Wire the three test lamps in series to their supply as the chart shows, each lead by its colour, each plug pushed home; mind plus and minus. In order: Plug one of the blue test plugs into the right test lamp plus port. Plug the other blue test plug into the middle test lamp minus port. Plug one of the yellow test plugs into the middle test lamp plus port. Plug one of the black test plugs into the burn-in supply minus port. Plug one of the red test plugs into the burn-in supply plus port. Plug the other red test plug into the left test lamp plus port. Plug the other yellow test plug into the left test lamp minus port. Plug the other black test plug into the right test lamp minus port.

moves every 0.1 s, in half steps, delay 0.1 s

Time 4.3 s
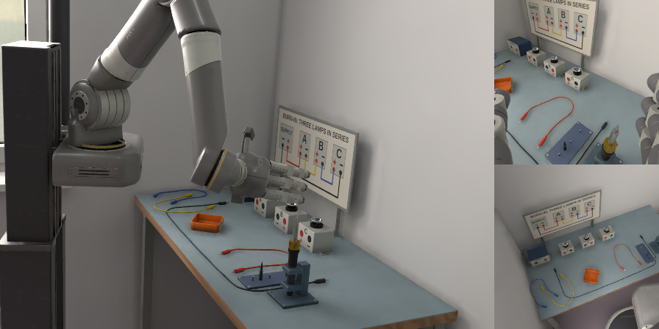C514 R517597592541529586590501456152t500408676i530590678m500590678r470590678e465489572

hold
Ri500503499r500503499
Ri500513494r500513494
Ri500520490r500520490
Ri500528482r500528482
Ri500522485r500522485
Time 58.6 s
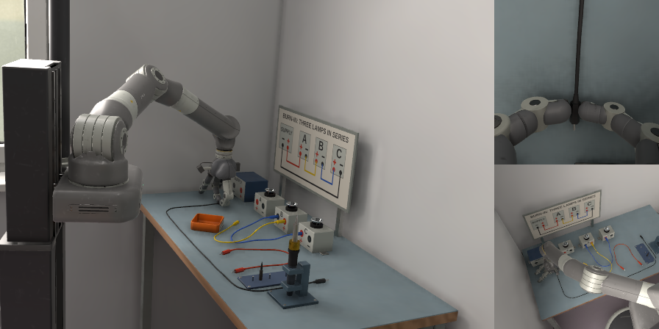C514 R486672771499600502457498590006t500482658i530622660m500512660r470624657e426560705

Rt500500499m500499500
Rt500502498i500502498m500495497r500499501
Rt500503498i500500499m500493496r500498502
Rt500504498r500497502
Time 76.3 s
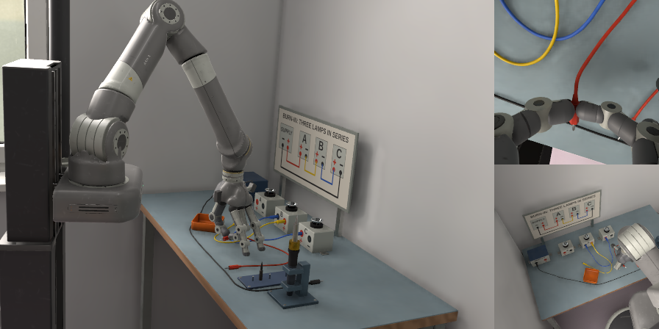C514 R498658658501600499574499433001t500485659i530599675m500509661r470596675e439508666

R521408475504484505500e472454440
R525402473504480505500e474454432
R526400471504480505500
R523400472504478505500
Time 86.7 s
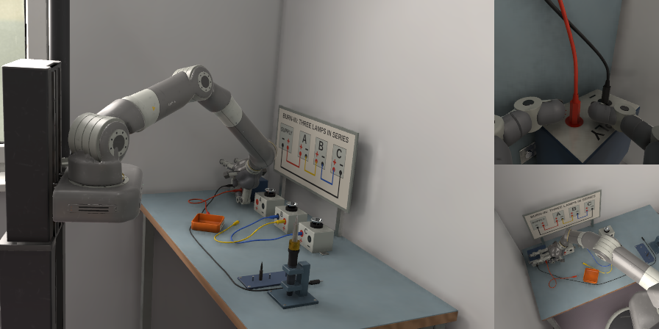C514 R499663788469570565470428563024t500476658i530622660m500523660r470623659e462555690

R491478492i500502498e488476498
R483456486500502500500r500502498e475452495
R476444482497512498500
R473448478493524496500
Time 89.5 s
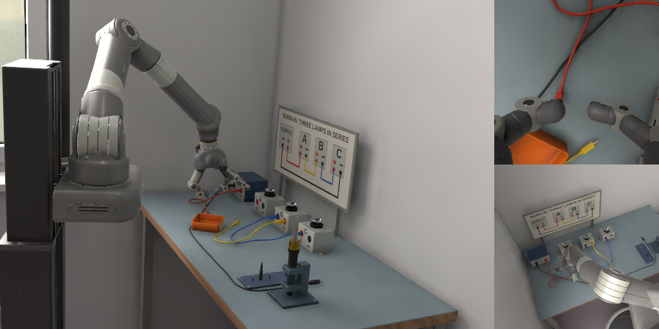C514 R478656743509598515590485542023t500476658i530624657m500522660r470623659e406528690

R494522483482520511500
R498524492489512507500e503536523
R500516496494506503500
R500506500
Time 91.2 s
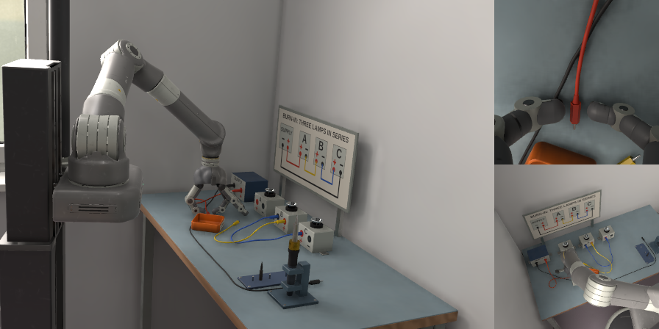C514 R477672739502600500596498526023t500476658i530624657m500522660r470623659e408542699

Rm500495500
Rt500504500m500495500
Rt500503500m500495500
Rt500503500m500495500
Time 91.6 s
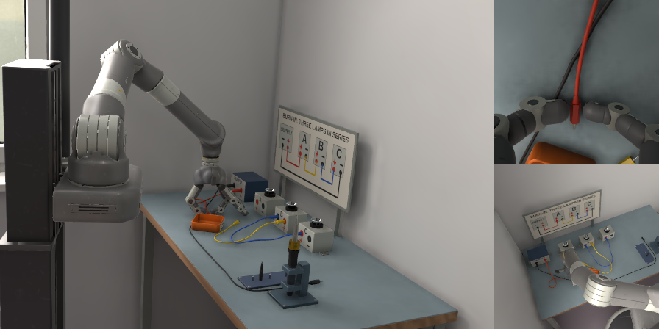C514 R477672739502600500596498526012t500481658i530624657m500516660r470622659e408542699

Rt500504500m500495500
Rt500504500m500495500
Rt500505500m500495500
Rt500500499m500499499
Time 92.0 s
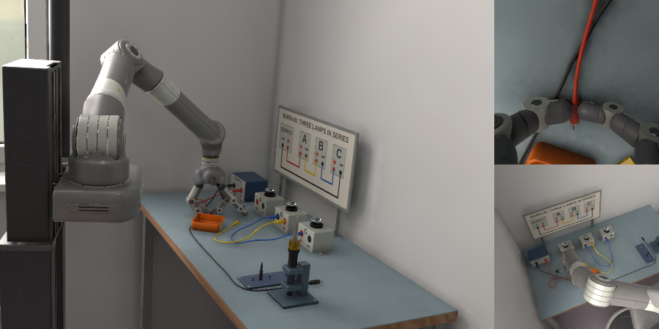C514 R477672739502600500596498526003t500484659i530624657m500511661r470622659e408542699

Rt500502497i500498502m500494496r500501499
Rt500504497i500495504m500492495r500499500
Rr500499501
Rt500506498i500496503m500492496r500499501
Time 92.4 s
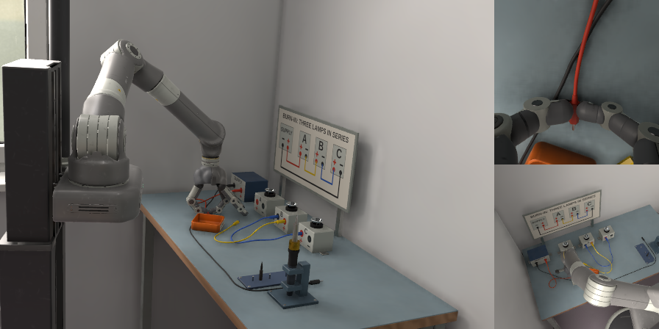C514 R477672739502600500596498526002t500484658i530623658m500510660r470621661e408542699

Rt500506497i500495504
Ri500495504m500490495
Rt500506496i500495504m500489494r500499501
R500496500
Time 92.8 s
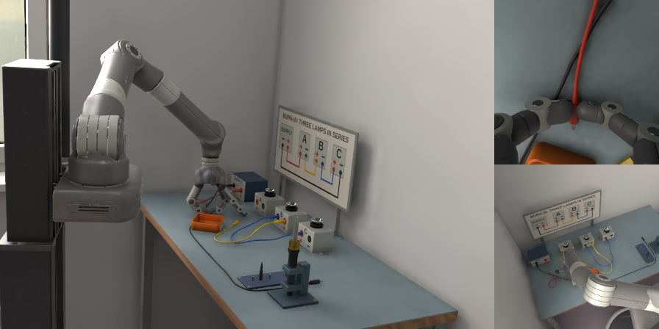C514 R477672739502600500596498526002t500484658i530616664m500510661r470619662e408542699

R500486500t500507496i500497502m500488493r500498501
R499476497
R499470497t500508495i500497502m500487492r500499501
R500468500t500509495m500486492r500495503
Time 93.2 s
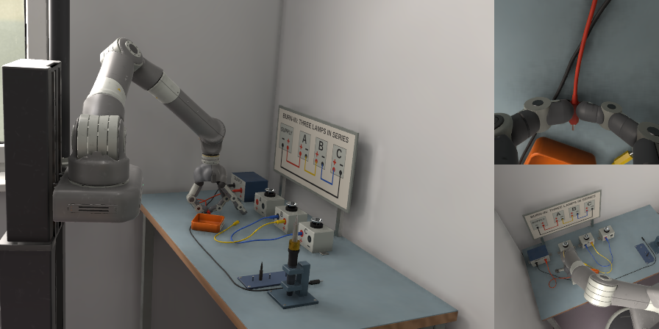C514 R477669739502600500596498526002t500485658i530613666m500510660r470617664e407541698

R500466500i500497502r500494504e492486491
R500474500t500510495m500485491r500497502e492490493
R500486500t500510494i500497502m500484490r500496503e498494496
Re500498500
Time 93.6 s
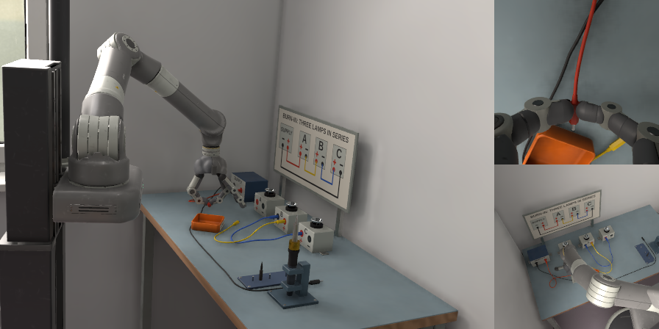C514 R477662739502600501596498526002t500485658i530610668m500510661r470613666e406537696

Rt500511493i500498501m500482489r500495503
Ri500498501
Rt500512493i500498501m500481488r500498501
R500500500i500498501m500481487r500498501
R500498500t500513492i500498501m500480487r500497502
R500490500503494499500
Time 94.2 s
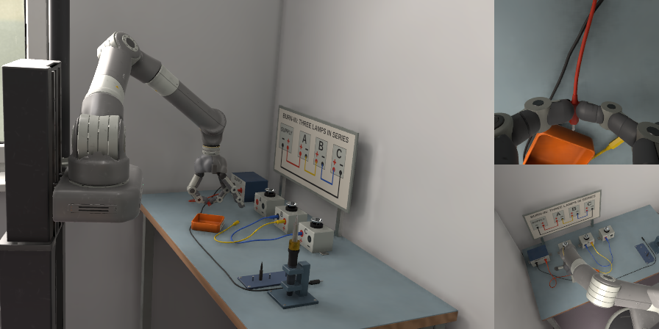C514 R477662739502600500596498526001t500485658i530607670m500509661r470607670e406537696

R500480500507488499500i500497502m500479485r500497502
R503474499511480497500
R509472500514472496500t500514491i500497502m500477484r500497501
R511476501515470497500
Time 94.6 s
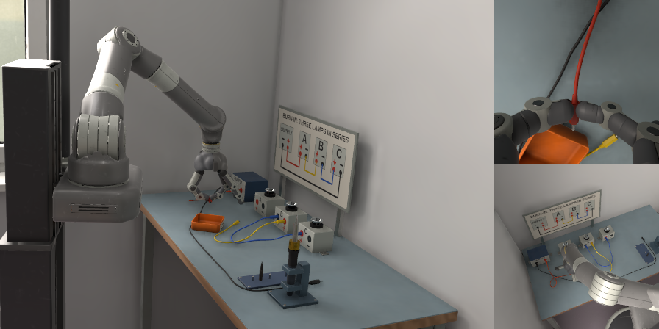C514 R477658739503600506594495535001t500485658i530604672m500509661r470604672e407532693

R514478503516470495500t500515490i500498501m500476483r500498501
R516482504516468495500e531468474
R518486505515468495500t500516490i500497501m500475482r500498501e536474477
R519492506515470495500e544476479
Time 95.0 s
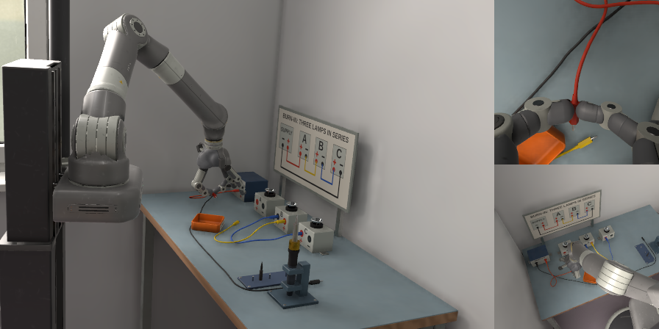C514 R480653740503598518582487556001t500485658i530602673m500509661r470602673e413523687

R521496507515470495500t500517489i500497501m500474481r500497501
R521500507515470495500
R521500507515468495500t500517488i500498501m500472479r500498501
R521500507515468495500
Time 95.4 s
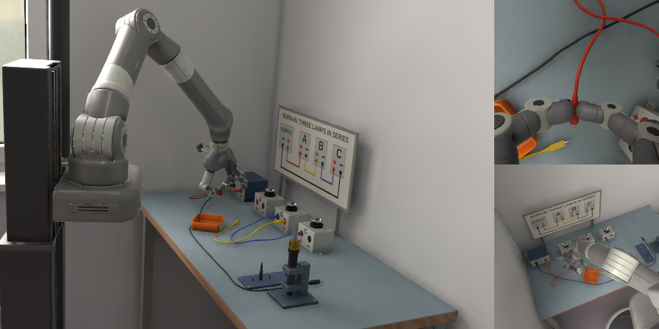C514 R485652742502596529566477572001t500485658i530599674m500509661r470599674e424518682

R521500507515470495500t500518487i500497502m500471478r500497502
R519500506516470493500
R521498507516468493500
R521500507515468495500e545506486
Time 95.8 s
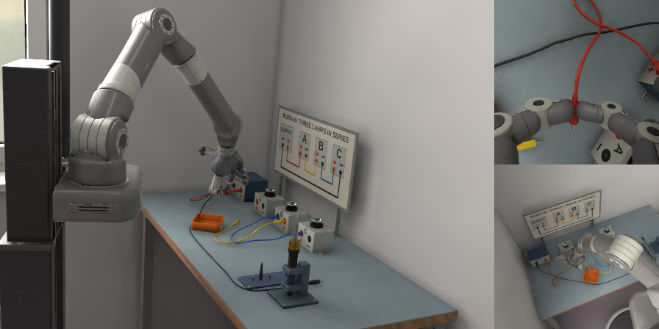C514 R489653744498592540545465582001t500485658i530596675m500509661r470596675e436516678

R521502507513468494500
R520504509514470492500
R521506507516470493500
R519512504517468494500
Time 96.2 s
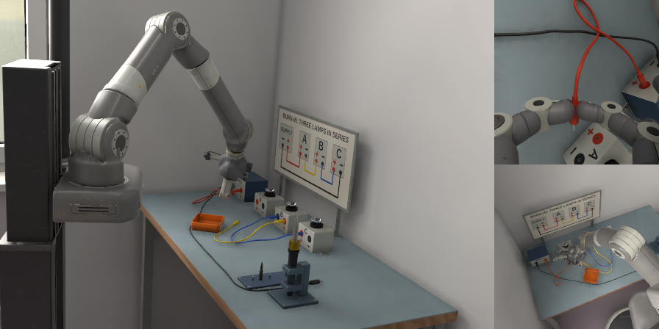C514 R494653747492587549519453586001t500485658i530595676m500509661r470596676e449519674

R516516504516468493500
R514520503516470493500
R513522505517470494500
R516522504517470494500
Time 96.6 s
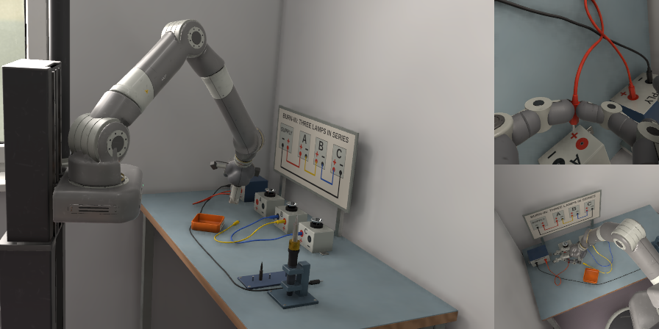C514 R497656748485582555498444583001t500485658i530595676m500509661r470596676e458523672

R520520505517470494500
R523518508517470494500e548542497
R528516511517472494500
R535516515511482497500
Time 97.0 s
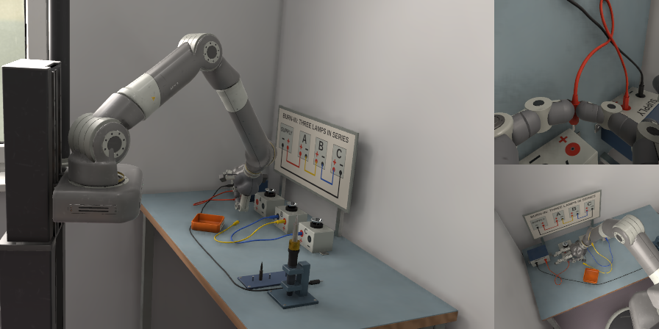C514 R502661750473574561474433570001t500485658i530595676m500509661r470595676e472534671

R539514516505492498500
R524508511
R508502502
hold
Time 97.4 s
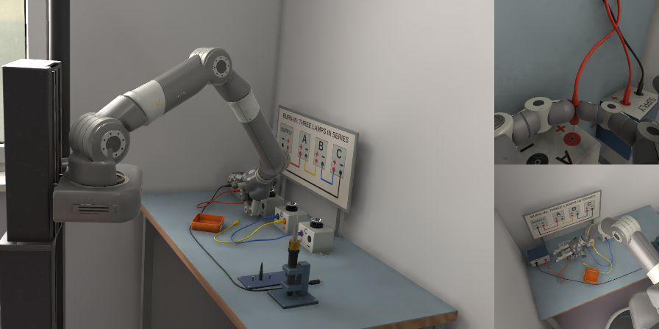C514 R508664753470572562469431565001t500485658i530595676m500509661r470595676e475540671

hold
hold
hold
hold
R505500503
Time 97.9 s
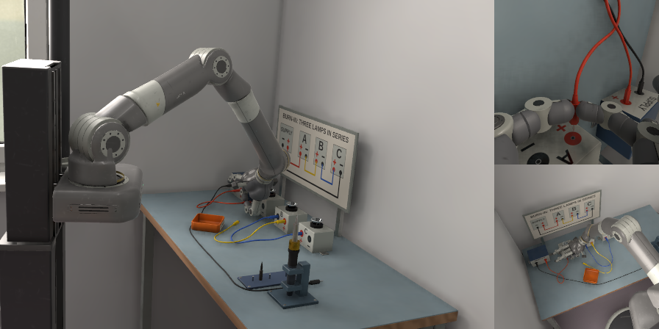C514 R508663753471572563469431565001t500485658i530595676m500509661r470595676e475539671

R510500506
R511500504
R508500502
R507498504
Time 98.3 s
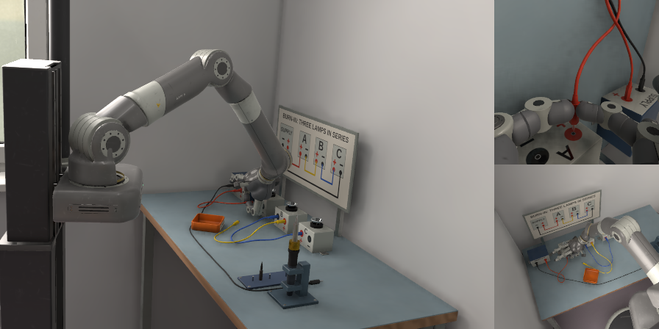C514 R510664753470572563469431565001t500485658i530595676m500509661r470595676e476541671

R509498505
R510500503
R511500504
R511500504
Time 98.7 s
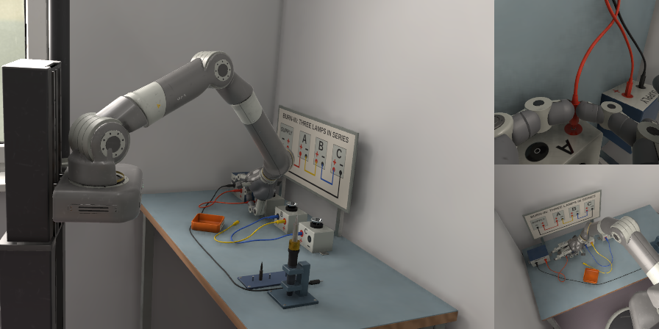C514 R512664754470572563469431565001t500485658i530595676m500509661r470595676e477542672

R513498505
R516498504
R519496504
R521496503
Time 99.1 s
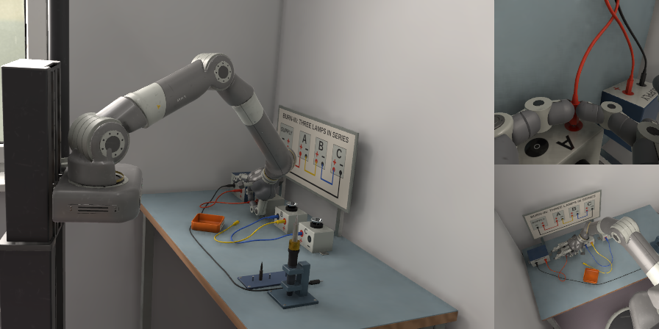C514 R513663755470572562469431565001t500485658i530595676m500509661r470595676e477543672

R521496503
R518496501
hold
hold
R506498501
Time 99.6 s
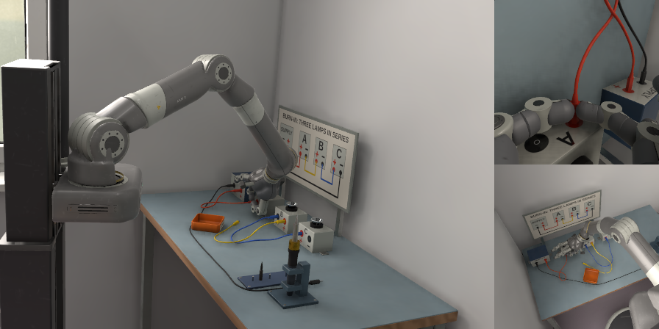C514 R514663755470572562469431565001t500485658i530595676m500509661r470595676e478544672

R498500499e494494503
R497500501
R498500499
hold
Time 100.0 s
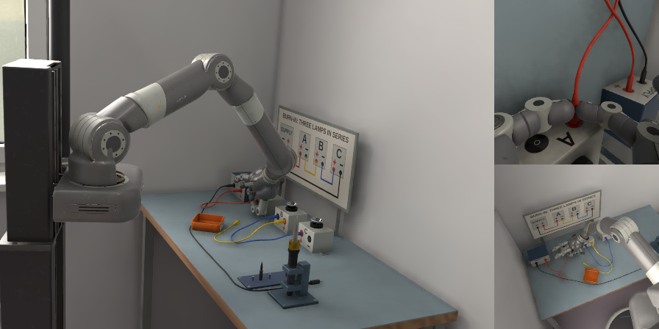C514 R514663755471572563469431565001t500485658i530595676m500509661r470595676e477543672

hold
R500500500t500510494m500484490
Rt500501500m500499500
R503498499t500498500m500501500
Rt500497500m500503500
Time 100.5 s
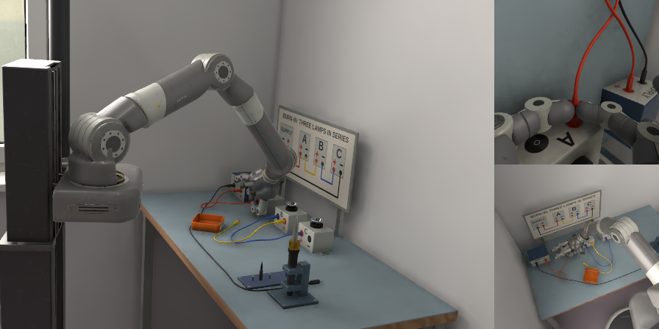C514 R514663755471572563469431565001t500485659i530595676m500510661r470595676e477543672

R502500501t500496500m500504500
Rt500492500i500508496m500510499r500508496
Rt500492499i500517491m500511499r500517491
Rt500494499i500519489r500520488
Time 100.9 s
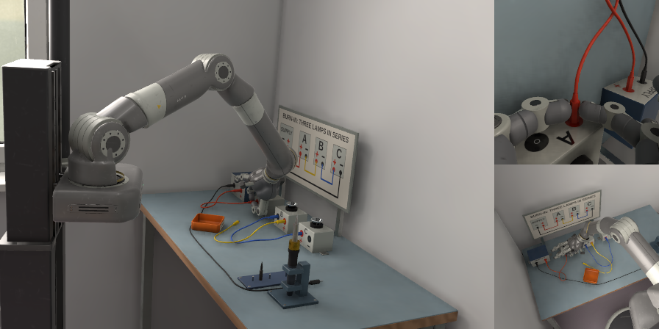C514 R514663755471572563469431565013t500480659i530599675m500516661r470599675e477544672

Ri500516489m500504500r500519487
Rt500499500i500512491
Ri500510492r500509492
Ri500507494r500505495
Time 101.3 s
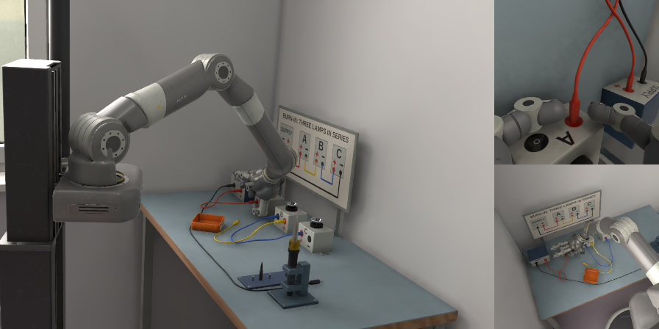C514 R514663755471572563469431565023t500476658i530617663m500522660r470619662e477544672

R498496499i500504496r500504497
R491478492
R483458486
R479444481496498491500i500501499
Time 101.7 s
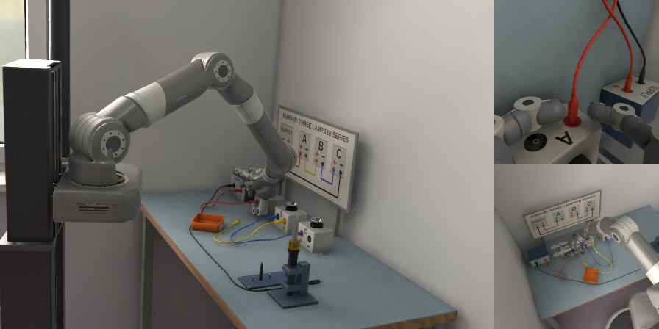C514 R513662755471572563469431565024t500475658i530623658m500522660r470625657e476541672

R474444476491496479500
R473456471487494474500
R477474464485492473500e436442498
R484494459483490474500
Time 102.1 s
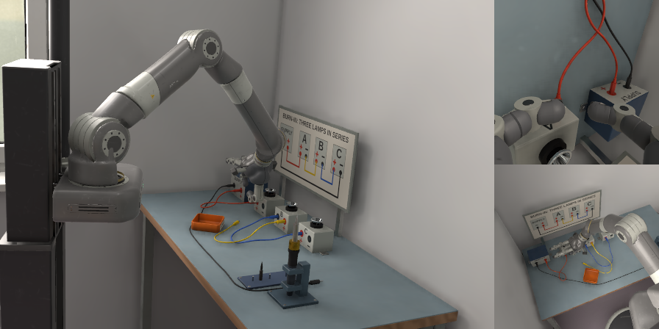C514 R508650749479579558459439568024t500475658i530624657m500522660r470625657e466526668

R487506458480490475500
R488508456477488475500
R488508456475486479500
R488508456473486482500
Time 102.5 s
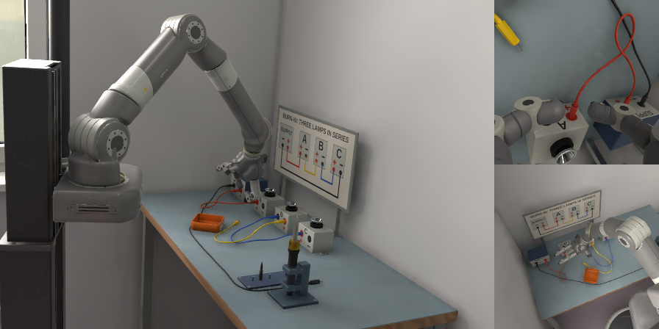C514 R505651739492589545443459571024t500475658i530624657m500522660r470625657e455518669

R489510455472486484500
R488512456470484488500
R488516456470484492500
R491522456468484496500e464520539
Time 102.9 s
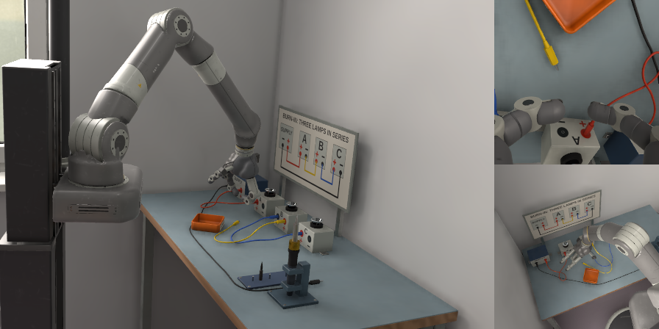C514 R503653729499597526431480570024t500475658i530624657m500522660r470624657e445516673

R492528457469486498500e471530543
R493534471475488500500
R497536485483492502500
R499522493
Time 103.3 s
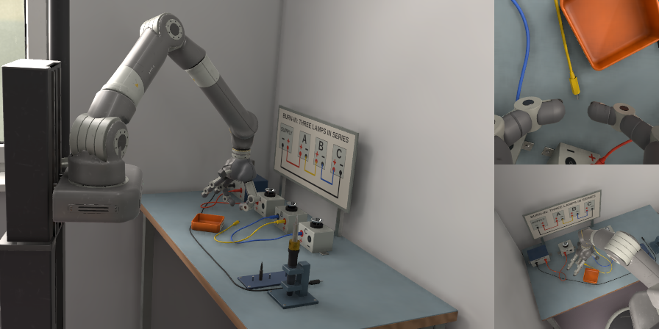C514 R501659720499600505423496564024t500475658i530624657m500522660r470624657e440521680

hold
R498500499498500499500
hold
hold
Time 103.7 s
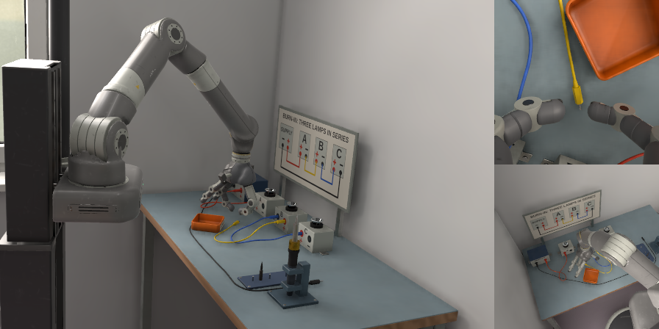C514 R501662719499600501422498563024t500475658i530624657m500522660r470624657e440524683

R499516502500496500500
R497532501502492501500
R499540502502492501500
R500538500500494500500
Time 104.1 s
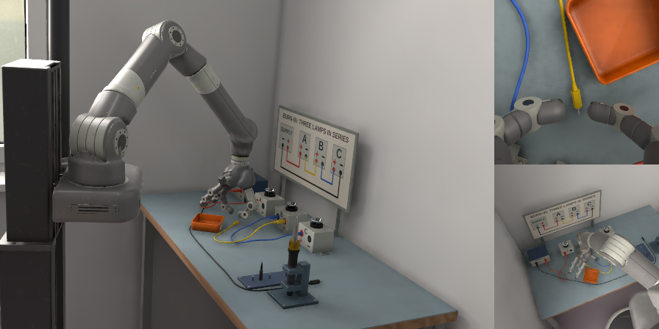C514 R500665719498600501421498561024t500475658i530624657m500522660r470624657e442526683

R500528500
R500516500
R500506500
hold
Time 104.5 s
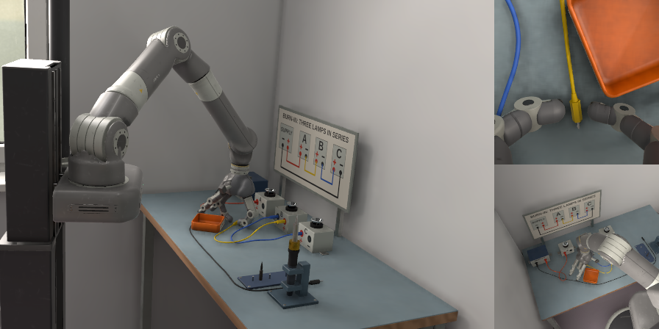C514 R500672720498600501419498559024t500475658i530624657m500522660r470624657e444529685

hold
Rt500504500m500496500
Rt500505500m500495500
Rt500505500m500495500
Rt500504500m500495500
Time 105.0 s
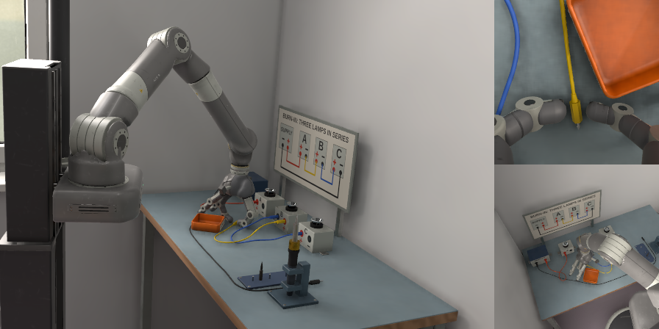C514 R500672720498600501419498559017t500478658i530624657m500519660r470624657e444529685

Rt500503500m500495500
Rt500503500m500495500
Rt500504500m500495500
Rt500504500m500495500
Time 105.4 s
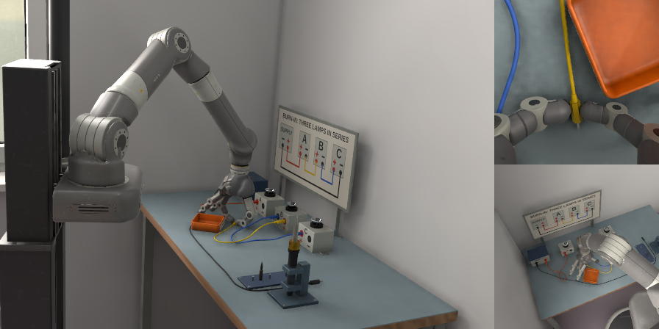C514 R500672720498600501419498559009t500481658i530624657m500514660r470624657e444529685

Rt500504500m500495500
Rt500501500m500495500
Rt500506496i500498502m500490494r500498501
Rt500512491i500495504m500480485r500495504
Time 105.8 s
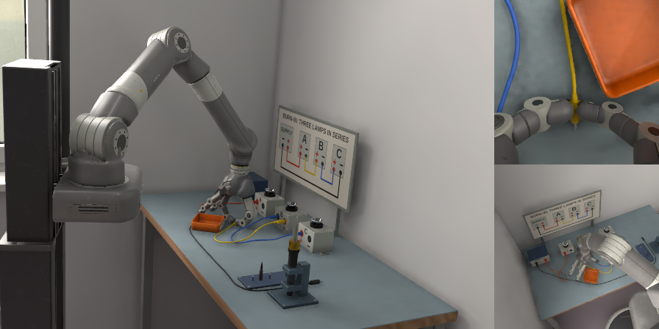C514 R500672720498600501419498559003t500484659i530624657m500510661r470624657e444529685

Rt500518487i500493506m500473478r500493506
Rt500517488i500492506r500492506
Rt500519488i500492506m500472479r500492506
Ri500492506r500492506
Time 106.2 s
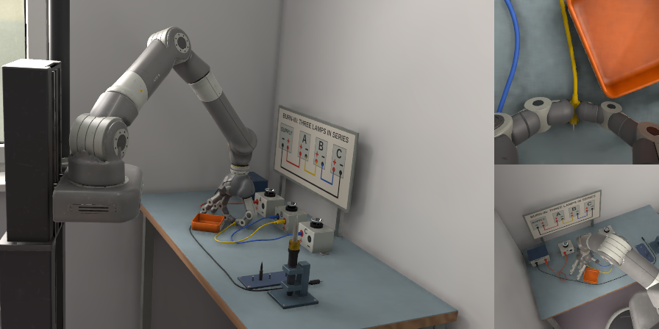C514 R500672720498600501419498559001t500485658i530617663m500509660r470616664e444529685

Ri500492505r500492505
R501498498i500492505m500471478r500492505
R501490498i500492505r500492505
R501482498i500492505r500492505e489492499
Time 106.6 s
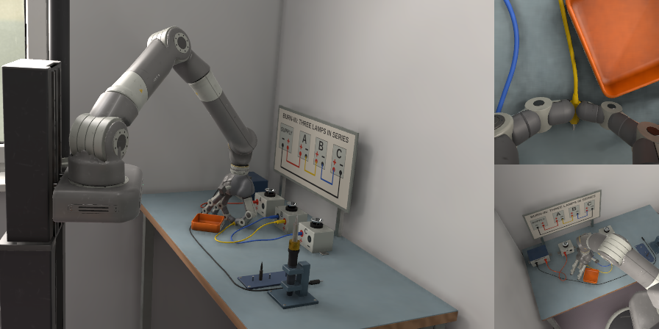C514 R500671720498600501419498559001t500485658i530609668m500510661r470610668e444529685

R500474500i500492504r500492505e486488497
R498470499i500492504r500492504e486484492
R498466499i500493504r500493503
R500468500
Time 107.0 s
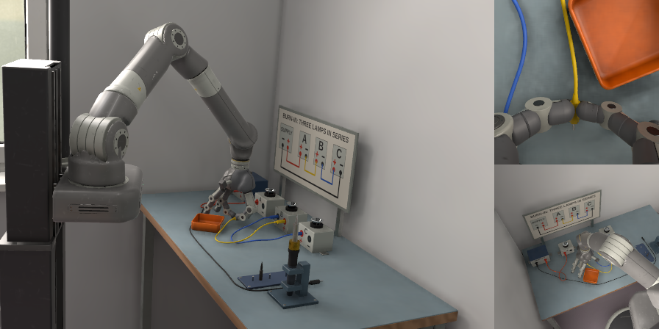C514 R500666719498600501419498559001t500485658i530600673m500510661r470601674e442526684

R500480500i500496502r500496502
hold
hold
hold
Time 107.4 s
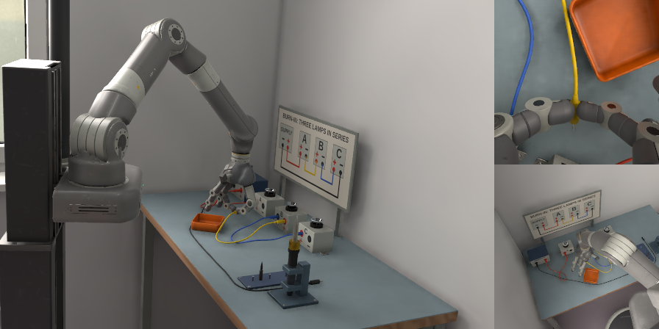C514 R500662719498600501419498559001t500485658i530595676m500510661r470595676e441524682

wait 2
R500474500503504502500
R501444503509508505500
R503418506516514509500e500452456
R505404515521520512500e499450449
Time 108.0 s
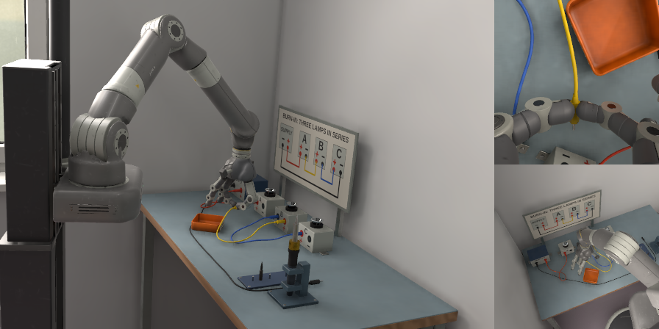C514 R500656720497600504421495561001t500485658i530594676m500510661r470594677e441520679

R508404527522524515500
R511422538522524517500
R514474552524524518500
R514532556521524519500
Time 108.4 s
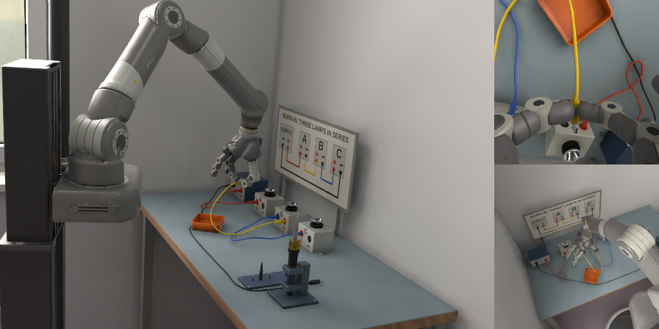C514 R502635728488596525436473572001t500485658i530594676m500510661r470594677e444512668

R511574545521522519500e559548522
R510594527523522520500e568556518
R518600517523522520500e580566513
R530596520520520518500e584576511
